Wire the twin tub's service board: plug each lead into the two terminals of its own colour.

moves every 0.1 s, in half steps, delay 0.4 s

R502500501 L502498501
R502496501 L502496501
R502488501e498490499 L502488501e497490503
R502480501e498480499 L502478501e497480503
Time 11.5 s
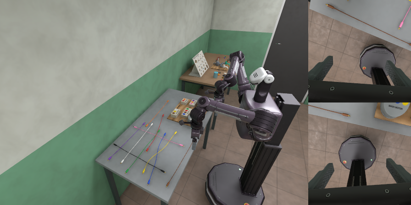C534 R610703514500600500524500597110e658619576 L553704437501600501523499597110e616628394

R504472501e498470499 L502470501e497470503
R504464501e498464499 L504462501e497464503
R502454501e499460498 L504454501e497458505
R502446501e501458498 L502448501e500456506
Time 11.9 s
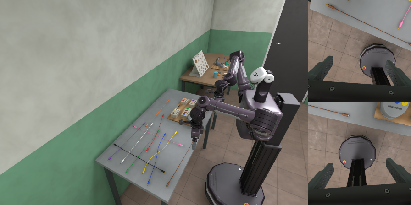C534 R609701514500600500524500597110e658619576 L553702437501600501523499597110e616627394

R502452501e499458498 L502452501e497458505
R502458501e498458499 L502456501e497458505
R502460501e498460499 L502458501e497458503
R502458501e498460499 L502458501e497460503
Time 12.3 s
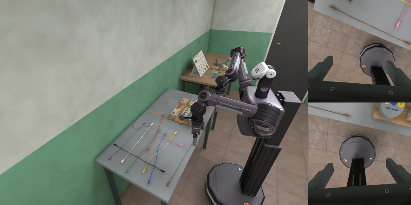C534 R610690514500600500524500597110e658609576 L553692436501600501523499597110e616617395

R502462501e498460499 L504460501e497460503
R504460501e498460499 L504458501e497460503
R504460501e498460499 L502460501e497460503
R502462501e496460499 L502462501e495462504
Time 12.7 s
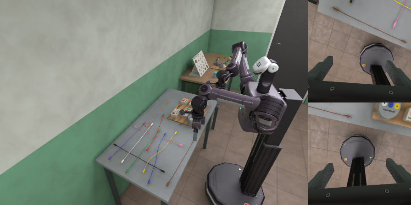C534 R609681514500600500524500597110e659599576 L553683437501600501523499597110e616608395

R502460501e498460499 L502460501e495460504
R502460501e498460499 L502458501e497460503
R502458501e498460499 L504458501e497460503
R504462501e496460499 L504460501e497460503
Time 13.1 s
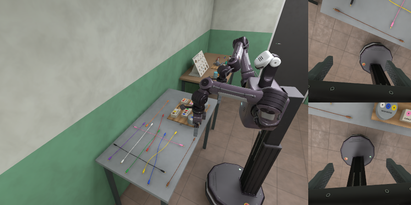C534 R610673514500600500524500597110e659593576 L553675437501600501523499597110e616601395

R504460501e496460499 L502458501e497460503
R502458501e498460499 L502458501e495460504
R502458501e498460499 L502458501e497460503
R502460501e498460499 L502458501e497460503
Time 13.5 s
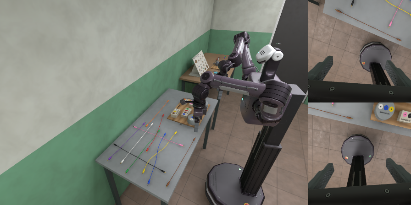C534 R609665514500600500524500597110e659584576 L553666437501600501523499597110e616592395

R502462501e498460499 L504460501e497460503
R504460501e498460499 L504460501e497460503
R504460501e498460499 L502458501e497460503
R502458501e498460499 L502458501e495460505
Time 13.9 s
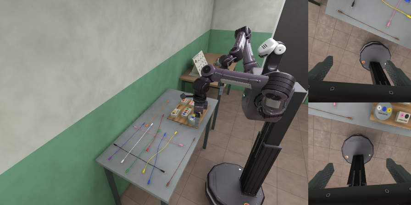C534 R609655514500600500524500597110e659573576 L552656436501600501523499597110e616581395

R502462501e496460499 L504462501e495460504
R502470501e492462500 L504470501e494464500
R504480501e492472500 L502478501e492474500
R504490501e496486499 Le494486502
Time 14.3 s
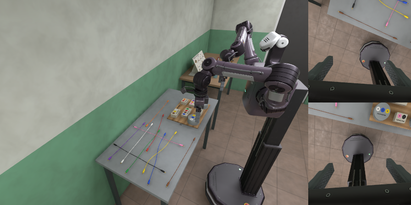C534 R610647514500600500524500597110e659566576 L553648436501600501523499597110e616575395

R502496501 L502496501
hold
hold
hold
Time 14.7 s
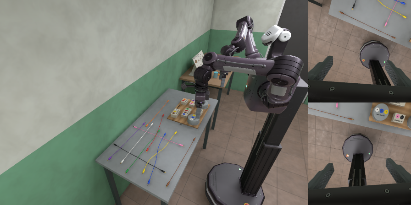C534 R610641514500600500524500597110e658558576 L553643436501600501523499597110e616567394

hold
R504500499
R501502496498500501500
R499504490494500502500
R498506486492500502500
R499510482492502502500e477512508
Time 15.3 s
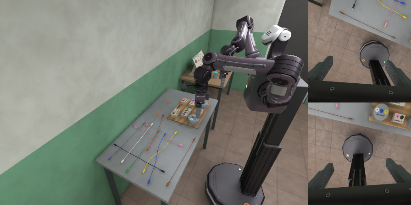C534 R609641514500600500524500597110e658558576 L553643436501600501523499597110e616567394

R498512478490502503500e472516510
R496512472488502503500e472518512
R497512466487502504500e470522512
R498510461483504505500e467526515
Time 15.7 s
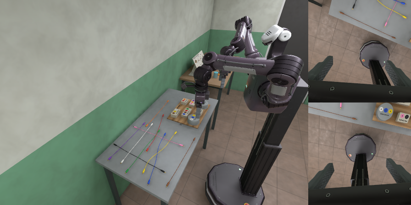C534 R609643511499600495524505597110e655560578 L553643436501600501523499597110e616567394

R496510457480506503500e466528518
R497508451478506502500e464532518
R498506447473508501500e462538521
R497502443469512500500e463544523
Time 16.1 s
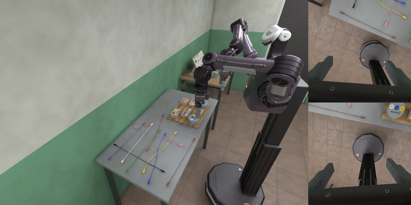C534 R607646504497599487525513596110e650563580 L553643436501600501523499597110e616567394

R498496440467514501500e463548523
R499490438465516499500e463554523
R497484438462518496500e465558524
R494476440459522493500e469562523
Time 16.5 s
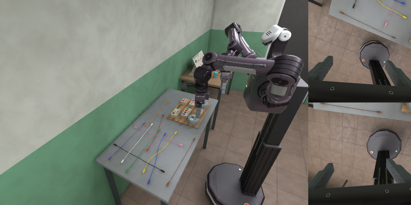C534 R606648491494594467532533589110e640572585 L553643436501600501523499597110e616567394

R492466440456524491500e469568523
R491458444453526488500e473572524
R485452452452530484500e478576525
R479446460450534483500e482582524
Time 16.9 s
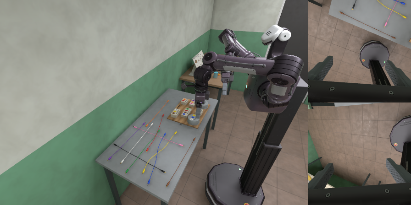C534 R604645479490583446543553573110e634581589 L553643436501600501523499597110e616567394

R473440470447536480500e490582524
R466436482446536476500e496582522
R458434497444538472500e501582520
R451434511444540470500e508584521
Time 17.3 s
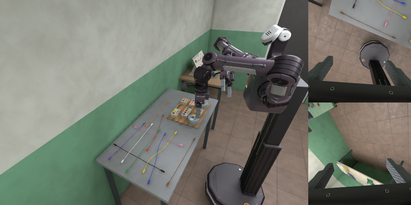C534 R600634466482558420565568534110e628600595 L553643436501600501523499597110e616567394

R443438528441542469500e515586517
R438446544440544465500e520586513
R436454559440544463500e527584513
R434464575440546463500e532580510
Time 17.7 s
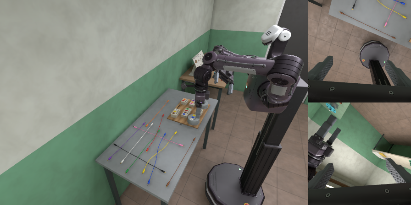C534 R592622464468531411580559492110e627613598 L553643436501600501523499597110e616567394

R433476589440546463500e538576508
R436490599437546461500e541572507
R439502608437546461500e542566503
R445514617435546462500e548564501
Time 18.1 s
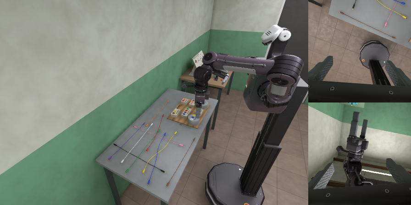C534 R577611475443504418580521445110e631631601 L553643436501600501523499597110e616567394

R455526622434548462500e550558501
R466538624434548464500e549552497
R473548620433546467500e548550493
R479558610429542468500e544550486
